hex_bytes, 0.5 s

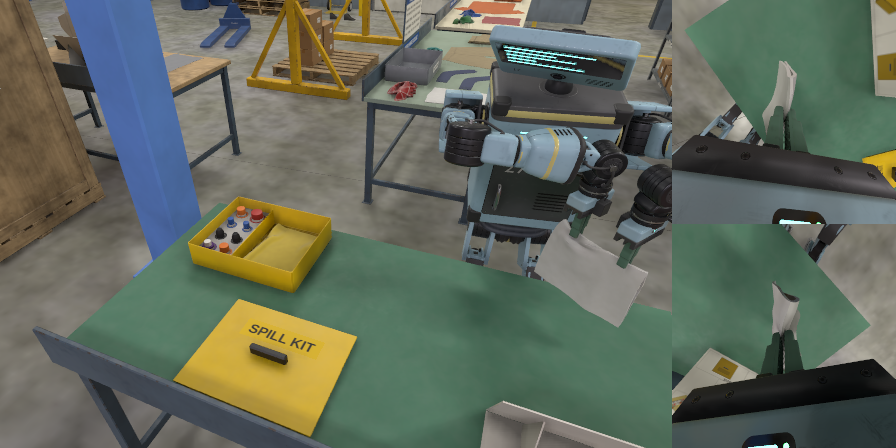R 607 687 895, 0 100 1, 86 0 51, 4. L 671 689 781, 0 100 1, -86 0 -51, 5. Base. Camera 996, -1 59 81, 100 1 0

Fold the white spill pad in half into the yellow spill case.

800800800800800800F8D800800800800800800F9C8835E8713
